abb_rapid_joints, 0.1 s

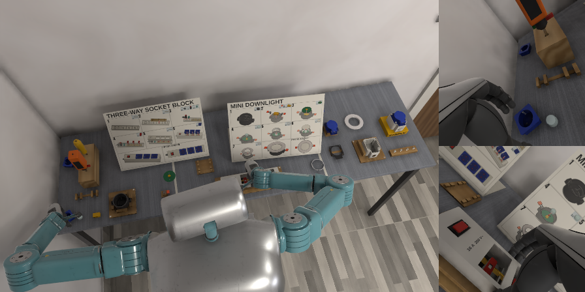R joints 56 52 -84 122 19 -70 77, 434 -186 54, 0 0 -100, 100 7 0, 54, tips 15 6 124, 20 75 125, 4 75 125. L joints 37 100 -75 100 36 -23 82, 349 616 76, 0 0 -100, -84 -55 0, 63, tips 15 -8 124, 21 -86 125, 4 -86 125. Torso joints 320. Base. Camera -215 -29 1498, 50 -3 -87, -13 -99 -4
T_ROB_R: MoveAbsJ [56.2,52.1,-83.9,122.3,18.7,-69.6,77.1], vmax, fine, tool0;
T_ROB_R: g_MoveTo 54.0;
T_ROB_R: Set_thumb [14.8,6.3,124.1];
T_ROB_R: Set_index [20.2,75.4,125.3];
T_ROB_R: Set_middle [3.8,75.2,124.8];
T_ROB_L: MoveAbsJ [37.4,100.3,-75.1,100.1,35.6,-23.5,82.4], vmax, fine, tool0;
T_ROB_L: g_MoveTo 63.1;
T_ROB_L: Set_thumb [15.1,-7.9,124.3];
T_ROB_L: Set_index [21.2,-85.9,125.4];
T_ROB_L: Set_middle [4.2,-86.0,125.1];
Set_torso [319.9];
Set_base [0.0,0.0,0.0];

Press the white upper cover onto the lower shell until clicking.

T_ROB_R: MoveAbsJ [56.0,52.0,-84.0,122.2,18.5,-69.5,77.2], vmax, fine, tool0;
T_ROB_R: g_MoveTo 57.3;
T_ROB_R: Set_thumb [14.8,4.8,124.1];
T_ROB_R: Set_index [20.2,77.4,125.3];
T_ROB_R: Set_middle [3.8,77.2,124.8];
T_ROB_L: MoveAbsJ [37.4,100.3,-75.1,100.1,35.7,-23.6,82.4], vmax, fine, tool0;
T_ROB_L: Set_thumb [15.2,-8.4,124.3];
T_ROB_L: Set_index [21.3,-86.3,125.4];
T_ROB_L: Set_middle [4.2,-86.6,125.1];
Set_base [-0.1,0.0,0.0];
